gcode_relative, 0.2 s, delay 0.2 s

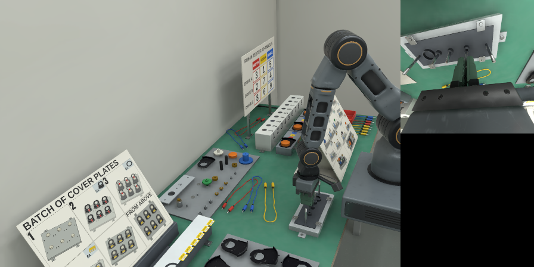R 301 132 84, 0 0 -100, -1 100 0, 5. Base. Camera 13 1154 878, 51 -74 -44, -85 -52 -11

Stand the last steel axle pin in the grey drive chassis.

G91 G1 X0.0 Y0.3 Z-7.3 A0.0 B0.0 C0.0 S0.0
